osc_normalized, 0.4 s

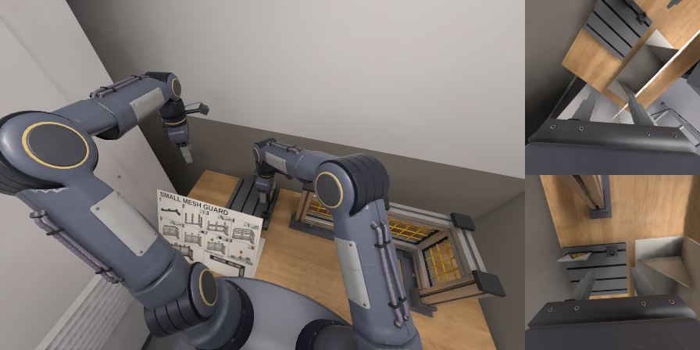R 475 149 225, 0 0 -100, -100 -1 0, 65. L 433 417 400, 0 0 -100, -83 -56 0, 60. Base. Camera 48 26 837, 63 20 -75, 31 -95 0

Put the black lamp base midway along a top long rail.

[0.003, 0.001, -0.560, 0.000, 0.000, 0.000, -0.18, 0.000, 0.000, 0.000, 0.000, 0.000, 0.000, -0.09, 0.000, 0.000, 0.000]
